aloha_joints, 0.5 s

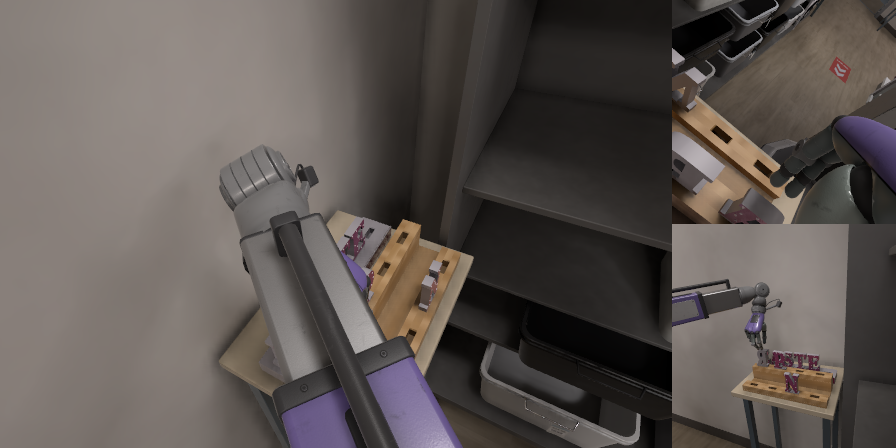R joints 33 94 117 -18 -114 136, 484 -346 179, 19 2 -98, -97 -13 -19, 31, tips 14 25 122, 23 70 123, 6 71 123, -9 31 79, -18 32 70. Torso joints 691. Base. Camera 268 -102 673, 45 -54 -71, -81 -58 -7
[0.568, 1.648, 0.117, -0.319, -1.985, 2.370, 0.33, 0.014, 0.025, 0.122, 0.023, 0.070, 0.123, 0.006, 0.071, 0.123, -0.009, 0.031, 0.079, -0.018, 0.032, 0.070, 0.691, 0.000, 0.000, 0.000]

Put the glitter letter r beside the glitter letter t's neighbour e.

[0.570, 1.643, 0.118, -0.304, -1.992, 2.395, 0.34, 0.015, 0.025, 0.122, 0.023, 0.071, 0.123, 0.006, 0.071, 0.123, -0.008, 0.031, 0.078, -0.018, 0.032, 0.071, 0.691, 0.000, 0.000, 0.000]
